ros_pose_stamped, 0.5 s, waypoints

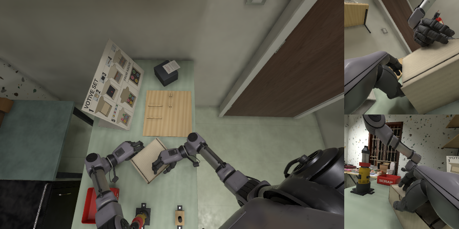R 265 -7 71, -17 73 -66, 54 63 56, 40, tips 14 19 125, 23 75 125, 5 72 125, -11 40 66, -27 38 59. L 423 24 43, -5 -51 -86, -11 86 -50, 40, tips 15 -19 124, 23 -74 126, 5 -75 125, -11 -40 66, -27 -38 60. Base. Camera 205 -34 930, 29 -22 -93, -60 -80 0
right_pose: {position: {x: 0.2649, y: -0.0069, z: 0.0715}, orientation: {x: -0.228, y: -0.882, z: -0.365, w: 0.192}}
right_gripper: {position: 0.0397}
right_thumb: {thumb_x: 0.0145, thumb_y: 0.0188, thumb_z: 0.1248}
right_index: {index_x: 0.0230, index_y: 0.0745, index_z: 0.1252}
right_middle: {middle_x: 0.0050, middle_y: 0.0725, middle_z: 0.1250}
right_ring: {ring_x: -0.0113, ring_y: 0.0399, ring_z: 0.0662}
right_little: {little_x: -0.0271, little_y: 0.0379, little_z: 0.0595}
left_pose: {position: {x: 0.4233, y: 0.0242, z: 0.0429}, orientation: {x: 0.047, y: -0.962, z: 0.264, w: 0.040}}
left_gripper: {position: 0.0402}
left_thumb: {thumb_x: 0.0147, thumb_y: -0.0193, thumb_z: 0.1244}
left_index: {index_x: 0.0229, index_y: -0.0743, index_z: 0.1259}
left_middle: {middle_x: 0.0050, middle_y: -0.0748, middle_z: 0.1252}
left_ring: {ring_x: -0.0113, ring_y: -0.0405, ring_z: 0.0659}
left_little: {little_x: -0.0271, little_y: -0.0377, little_z: 0.0596}
base: {forward: 0.0000, left: 0.0000, turn_left: 0.000}

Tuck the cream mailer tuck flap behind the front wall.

right_pose: {position: {x: 0.2632, y: -0.0067, z: 0.0728}, orientation: {x: -0.229, y: -0.882, z: -0.363, w: 0.192}}
right_gripper: {position: 0.0391}
right_thumb: {thumb_x: 0.0143, thumb_y: 0.0190, thumb_z: 0.1243}
right_index: {index_x: 0.0227, index_y: 0.0746, index_z: 0.1252}
right_middle: {middle_x: 0.0050, middle_y: 0.0714, middle_z: 0.1250}
right_ring: {ring_x: -0.0114, ring_y: 0.0398, ring_z: 0.0664}
right_little: {little_x: -0.0271, little_y: 0.0378, little_z: 0.0595}
left_pose: {position: {x: 0.4258, y: 0.0246, z: 0.0468}, orientation: {x: 0.047, y: -0.963, z: 0.264, w: 0.040}}
left_gripper: {position: 0.0401}
left_thumb: {thumb_x: 0.0148, thumb_y: -0.0192, thumb_z: 0.1244}
left_index: {index_x: 0.0229, index_y: -0.0743, index_z: 0.1249}
left_middle: {middle_x: 0.0050, middle_y: -0.0749, middle_z: 0.1252}
left_ring: {ring_x: -0.0114, ring_y: -0.0405, ring_z: 0.0656}
left_little: {little_x: -0.0271, little_y: -0.0377, little_z: 0.0594}
base: {forward: -0.0001, left: 0.0000, turn_left: 0.000}
